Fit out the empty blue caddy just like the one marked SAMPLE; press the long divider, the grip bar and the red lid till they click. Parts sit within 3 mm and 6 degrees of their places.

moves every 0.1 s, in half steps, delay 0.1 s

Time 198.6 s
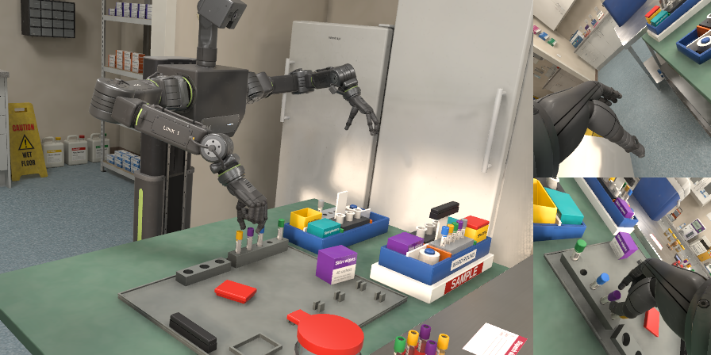C516 R500618556500600499592500460013t513521604i513557606m505536562r491534555l482533550e409556587 L586584725500600500417500556081t513510603i518411604m503410605r489410602l476412586e537555806

Rt500504500i500494500
Rt500506500i501494500
Rt500506500i501494500
Rt500503499i500496499
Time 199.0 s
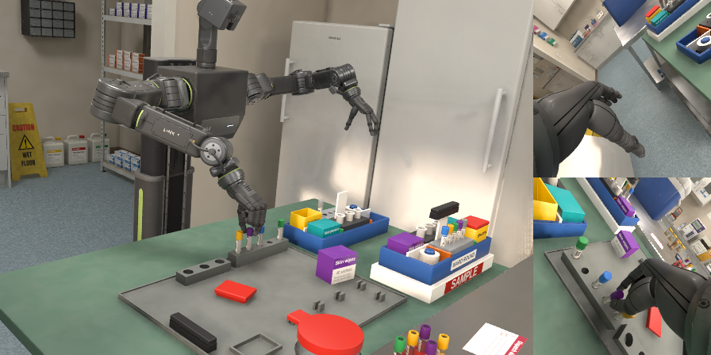C516 R500620556500600499592500460007t513524605i513551606m505536562r491534555l482533550e410556587 L586584725500600500417500556081t513510603i518411604m503410605r489410602l476412586e537556806

Rt501507497i501491496m500500499r500500499l500500499
Rt501512496i502487495m500500497r500500497l501500498
Rt501513496
Ri502489496m500500497l501501498
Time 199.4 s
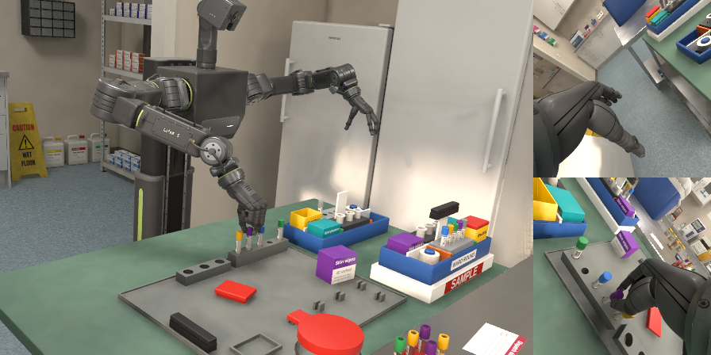C516 R500619556500600499592500460005t513525605i513548605m505537561r491534554l482533549e410555587 L586584725500600500417500556081t513510603i518411604m503410605r489410602l476412586e537556806

Rm500500497r500500498l501500498
Rr500500498l500500498
R498494501
R498472501t502513496m500500497r500500498l500500498
